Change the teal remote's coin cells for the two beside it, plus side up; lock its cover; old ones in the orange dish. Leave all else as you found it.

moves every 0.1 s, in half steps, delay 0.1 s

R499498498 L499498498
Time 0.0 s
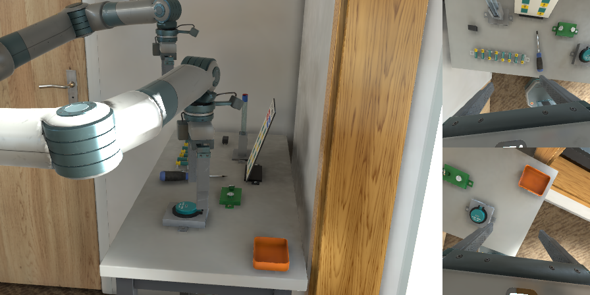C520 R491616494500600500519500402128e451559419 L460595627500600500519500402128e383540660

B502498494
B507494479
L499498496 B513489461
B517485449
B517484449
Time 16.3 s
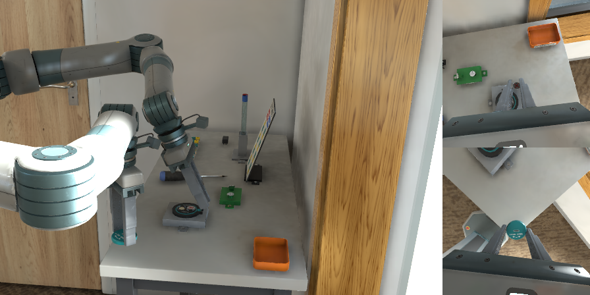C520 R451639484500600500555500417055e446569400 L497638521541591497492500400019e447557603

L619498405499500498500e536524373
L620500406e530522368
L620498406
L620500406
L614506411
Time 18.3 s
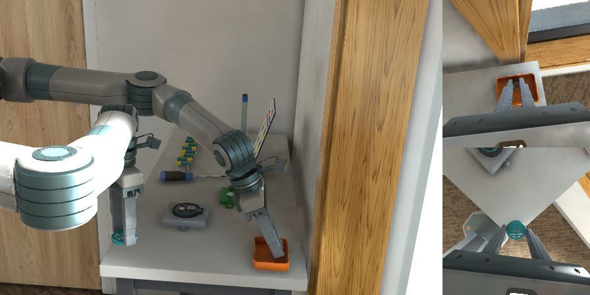C520 R451639484500600500555500417055e446569400 L539650489542591497492500400019e454574554

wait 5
L498496504
hold
hold
L497496502500500500510
L497498502500500500508
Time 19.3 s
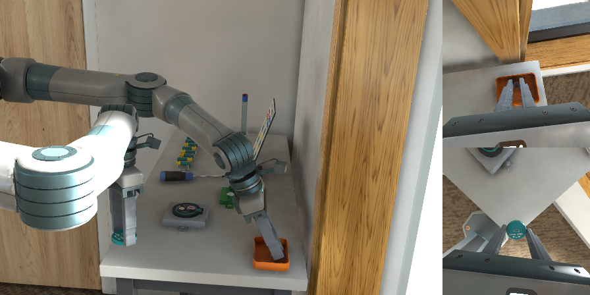C520 R451639484500600500555500417055e446569400 L539651489542591497492500400019e454575554

hold
L497498502
L497488502e500494493
L497468502e499480498
L489442509e503462515
L474420522
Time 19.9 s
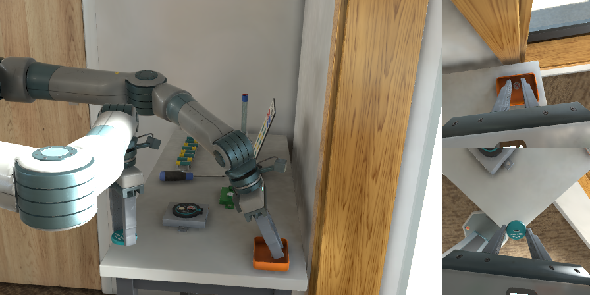C520 R451639484500600500555500417055e446569400 L539649489542591497492500400027e454573554

L451422542
L424444562
L404470580
L394486589e488468630
L390494594e481472630
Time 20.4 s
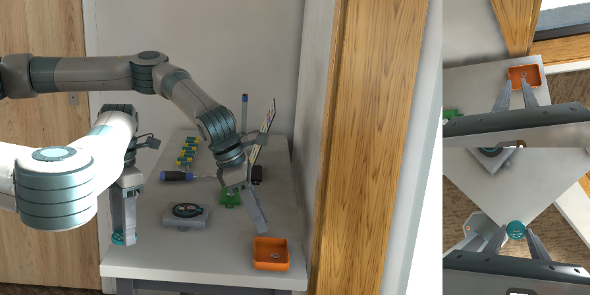C520 R451639484500600500555500417055e446569400 L528638499543590497492500400027e454563569

L389496593e475474625
L387498594
L387498594
L387498594
L387500594
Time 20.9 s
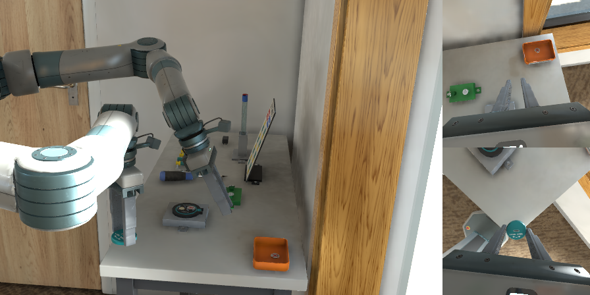C520 R451639484500600500555500417055e446569399 L507637517543590497492500400027e450558594

L394502589e456492601
L403508581
L424518562
L450534540
L473540520
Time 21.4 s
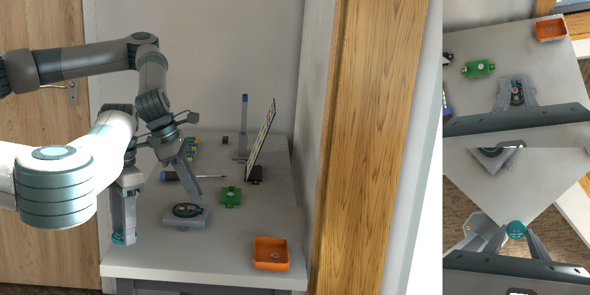C520 R451639484500600500555500417055e446569399 L489638532543590497492500400027e442557614

L488540508
L494530502
hold
hold
hold
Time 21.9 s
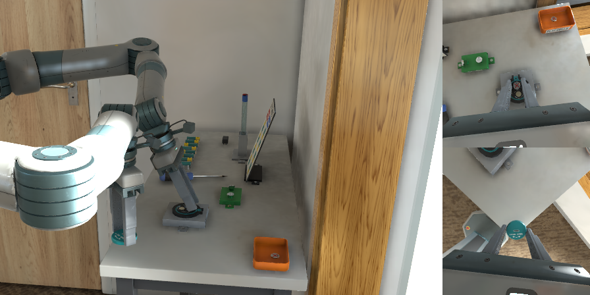C520 R451639484500600500555500417055e446569400 L487645534542591497492500400027e441561616

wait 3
L499498498
hold
hold
L499500498
hold
L499500498
L499500498
hold
